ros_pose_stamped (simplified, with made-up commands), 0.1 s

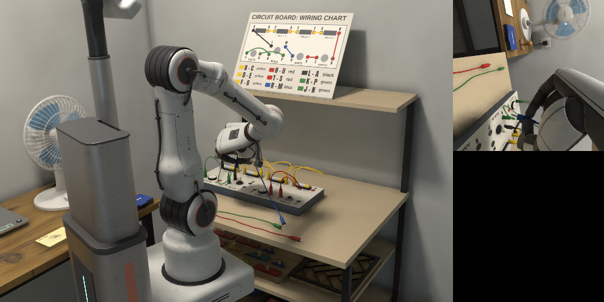R 436 271 913, 53 43 -73, -58 81 6, 0, tips 25 53 154, 26 78 156, 10 64 89, -14 61 80, -31 59 73. Camera -537 -967 1519, 56 75 -34, 79 -61 -5
pose: {position: {x: 0.4357, y: 0.2710, z: 0.9128}, orientation: {x: -0.272, y: 0.890, z: 0.139, w: 0.339}}
gripper: {position: 0.0000}
thumb: {thumb_x: 0.0250, thumb_y: 0.0526, thumb_z: 0.1541}
index: {index_x: 0.0264, index_y: 0.0780, index_z: 0.1562}
middle: {middle_x: 0.0095, middle_y: 0.0642, middle_z: 0.0891}
ring: {ring_x: -0.0141, ring_y: 0.0607, ring_z: 0.0799}
little: {little_x: -0.0312, little_y: 0.0593, little_z: 0.0726}

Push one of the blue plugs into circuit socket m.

pose: {position: {x: 0.4726, y: 0.2915, z: 0.8872}, orientation: {x: -0.189, y: 0.899, z: 0.112, w: 0.380}}
gripper: {position: 0.0003}
thumb: {thumb_x: 0.0261, thumb_y: 0.0614, thumb_z: 0.1501}
index: {index_x: 0.0277, index_y: 0.0704, index_z: 0.1525}
middle: {middle_x: 0.0095, middle_y: 0.0640, middle_z: 0.0896}
ring: {ring_x: -0.0143, ring_y: 0.0610, ring_z: 0.0796}
little: {little_x: -0.0307, little_y: 0.0593, little_z: 0.0726}
